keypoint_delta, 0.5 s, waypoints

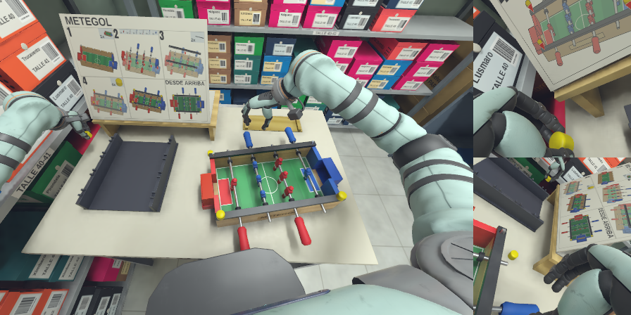R 66 380 387, 0 100 0, -92 0 40, 36, tips 12 15 105, 18 64 105, 3 64 105. L -503 468 421, 0 100 1, 48 1 -87, 16, tips 12 -22 105, 17 -51 106, 3 -51 105. Base. Head -12 49. Camera 551, 2 82 57, 100 -2 0

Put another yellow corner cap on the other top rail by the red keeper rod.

R500500500504500498496500502t500500500i500500500m500500500 L602457481492499512511500488t501492498i500506498m500502499 B500500500
